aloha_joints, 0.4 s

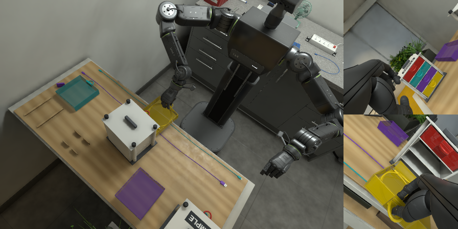R joints 98 49 -122 116 43 -56 90, 514 -183 86, -2 2 -100, 100 -2 -2, 4, tips 13 31 105, 19 48 106, 2 47 105, -10 45 103, -23 43 92. L joints 41 69 -33 107 55 -39 15, 604 332 257, 51 -3 -86, -81 31 -50, 15, tips 14 -20 90, 14 -59 92, 5 -36 62, -8 -34 55, -18 -33 50. Torso joints 801. Base. Camera 1056 99 1010, -47 -22 -85, -61 78 14
[0.712, 1.196, -0.578, 1.868, 0.955, -0.681, 0.264, 0.19, 0.014, -0.020, 0.090, 0.014, -0.059, 0.092, 0.005, -0.036, 0.062, -0.008, -0.034, 0.055, -0.018, -0.033, 0.050, 1.707, 0.856, -2.130, 2.022, 0.742, -0.978, 1.563, 0.05, 0.013, 0.031, 0.105, 0.019, 0.048, 0.106, 0.002, 0.047, 0.105, -0.010, 0.045, 0.103, -0.023, 0.043, 0.092, 0.801, 0.000, 0.000, 0.000]

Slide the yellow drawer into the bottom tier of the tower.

[0.712, 1.197, -0.578, 1.868, 0.955, -0.681, 0.265, 0.19, 0.014, -0.020, 0.090, 0.014, -0.059, 0.092, 0.005, -0.036, 0.062, -0.008, -0.034, 0.055, -0.017, -0.033, 0.049, 1.703, 0.840, -2.119, 1.985, 0.766, -0.969, 1.555, 0.00, 0.010, 0.064, 0.086, 0.015, 0.025, 0.093, 0.004, 0.036, 0.099, -0.010, 0.039, 0.100, -0.023, 0.042, 0.091, 0.801, 0.000, 0.000, 0.000]
